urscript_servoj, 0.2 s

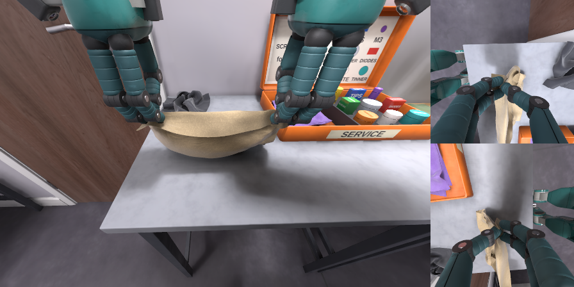R joints 125 48 -119 119 -72 50 83, 366 -96 125, 1 0 -100, -100 5 -1, 0, tips 0 -10 145, 12 3 146, -12 2 146. L joints 113 51 -106 116 -78 61 78, 377 93 121, 0 -1 -100, 100 -5 0, 0, tips 0 6 145, 12 -6 146, -12 -3 146. Torso joints 484. Base. Head 0 42. Camera 192 0 227, 74 0 -67, 0 -100 0
servoj([2.1840, 0.8334, -2.0814, 2.0788, -1.2639, 0.8676, 1.4507]) # right
rq_move(255) # right
set_thumb([0.000, -0.010, 0.145]) # right
set_index([0.012, 0.003, 0.146]) # right
set_middle([-0.012, 0.002, 0.146]) # right
servoj([1.9755, 0.8852, -1.8457, 2.0275, -1.3662, 1.0649, 1.3676]) # left
rq_move(255) # left
set_thumb([0.000, 0.006, 0.145]) # left
set_index([0.012, -0.006, 0.146]) # left
set_middle([-0.012, -0.003, 0.146]) # left
set_torso([0.484])
set_base([0.000, 0.000, 0.0000])
set_head([0.0006, 0.7337])

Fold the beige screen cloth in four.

servoj([2.2233, 0.8718, -2.0504, 2.1017, -1.2129, 0.9138, 1.4207]) # right
set_thumb([0.000, 0.011, 0.134]) # right
set_index([0.012, -0.012, 0.138]) # right
set_middle([-0.012, -0.014, 0.138]) # right
servoj([2.0171, 0.9183, -1.8186, 2.0639, -1.3235, 1.0989, 1.3836]) # left
set_thumb([0.000, -0.014, 0.134]) # left
set_index([0.012, 0.009, 0.139]) # left
set_middle([-0.012, 0.012, 0.138]) # left
set_head([-0.0018, 0.7344])
